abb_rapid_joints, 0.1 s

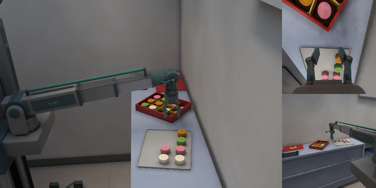R joints -5 95 164 164 0 -96 101, 831 67 87, 0 0 -100, 99 -11 0, 58. Torso joints 600. Base. Camera 670 -1399 938, 0 90 -44, 100 -3 -6
MoveAbsJ [-4.9,95.4,164.1,164.1,0.1,-95.6,101.3], vmax, fine, tool0;
g_MoveTo 57.5;
Set_torso [600.0];
Set_base [0.0,0.0,0.0];

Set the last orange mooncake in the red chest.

MoveAbsJ [-0.6,94.9,176.1,176.1,0.0,-95.0,96.8], vmax, fine, tool0;
Set_base [0.0,-0.3,0.0];
